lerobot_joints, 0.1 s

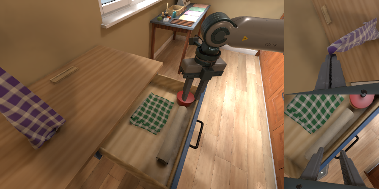R joints 102 52 -91 127 -79 92 75, 476 -238 988, 0 0 -100, 1 -100 0, 41. L joints 163 56 -104 114 -70 114 -3, 419 385 1372, 49 29 -82, -65 -50 -57, 2. Torso joints 652. Base. Head -6 46. Camera 134 -8 1378, 69 -7 -72, -10 -100 0
{"right_j1.pos": 102.3, "right_j2.pos": 51.7, "right_j3.pos": -91.2, "right_j4.pos": 126.5, "right_j5.pos": -79.0, "right_j6.pos": 92.2, "right_j7.pos": 74.7, "right_grip.pos": 32, "left_j1.pos": 162.6, "left_j2.pos": 55.6, "left_j3.pos": -103.5, "left_j4.pos": 114.4, "left_j5.pos": -70.0, "left_j6.pos": 114.1, "left_j7.pos": -2.8, "left_grip.pos": 2, "t1.pos": 652.1, "forward.pos": 0.0, "left.pos": 0.0, "turn_left.pos": 0.0, "pan.pos": -5.7, "tilt.pos": 45.9}

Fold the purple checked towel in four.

{"right_j1.pos": 102.3, "right_j2.pos": 51.7, "right_j3.pos": -91.2, "right_j4.pos": 126.5, "right_j5.pos": -79.0, "right_j6.pos": 92.2, "right_j7.pos": 74.7, "right_grip.pos": 32, "left_j1.pos": 161.6, "left_j2.pos": 54.7, "left_j3.pos": -103.1, "left_j4.pos": 113.9, "left_j5.pos": -70.2, "left_j6.pos": 112.9, "left_j7.pos": -3.5, "left_grip.pos": 0, "t1.pos": 652.1, "forward.pos": 0.0, "left.pos": 0.0, "turn_left.pos": 0.8, "pan.pos": -5.7, "tilt.pos": 45.8}
